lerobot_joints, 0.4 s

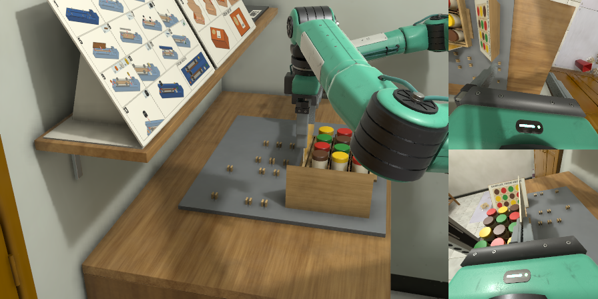R joints 76 69 -87 92 -23 64 -92, 574 -293 162, 0 94 -34, 100 0 0, 2. L joints 107 39 -89 105 -74 98 -112, 541 153 280, 0 0 -100, 0 100 0, 110. Torso joints 640. Base. Camera 425 1140 723, 25 -86 -44, -96 -27 -2
{"right_j1.pos": 76.3, "right_j2.pos": 68.7, "right_j3.pos": -87.5, "right_j4.pos": 92.0, "right_j5.pos": -22.7, "right_j6.pos": 64.3, "right_j7.pos": -92.1, "right_grip.pos": 2, "left_j1.pos": 106.6, "left_j2.pos": 38.7, "left_j3.pos": -88.5, "left_j4.pos": 105.1, "left_j5.pos": -74.5, "left_j6.pos": 98.1, "left_j7.pos": -112.3, "left_grip.pos": 100, "t1.pos": 640.0, "forward.pos": 0.0, "left.pos": 0.0, "turn_left.pos": 0.0}

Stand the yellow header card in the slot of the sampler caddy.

{"right_j1.pos": 75.1, "right_j2.pos": 69.1, "right_j3.pos": -87.5, "right_j4.pos": 92.0, "right_j5.pos": -22.5, "right_j6.pos": 64.6, "right_j7.pos": -93.5, "right_grip.pos": 0, "left_j1.pos": 106.7, "left_j2.pos": 38.7, "left_j3.pos": -88.5, "left_j4.pos": 105.2, "left_j5.pos": -74.5, "left_j6.pos": 98.1, "left_j7.pos": -112.3, "left_grip.pos": 100, "t1.pos": 640.1, "forward.pos": 0.1, "left.pos": 0.0, "turn_left.pos": 0.0}
